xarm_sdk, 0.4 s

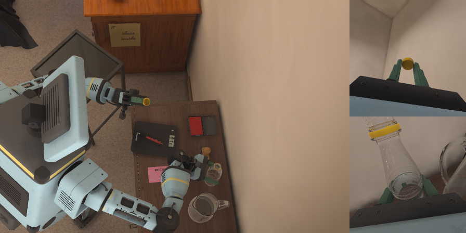R 494 -611 124, 38 -87 -31, -91 -41 6, 62. L 473 -187 354, 3 -68 73, 64 -55 -54, 31. Camera -26 -599 1754, 35 18 -92, 63 -77 9
right.set_servo_cartesian([493.9, -611.5, 123.8, 168.2, -71.8, -54.4])
right.set_gripper_position(477)
left.set_servo_cartesian([473.2, -186.8, 354.1, -36.4, 25.1, -147.8])
left.set_gripper_position(236)

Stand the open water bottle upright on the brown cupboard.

right.set_servo_cartesian([492.5, -615.5, 98.1, 179.5, -70.5, -66.5])
right.set_gripper_position(460)
left.set_servo_cartesian([464.3, -207.2, 350.7, -21.6, 33.8, -141.4])
left.set_gripper_position(194)
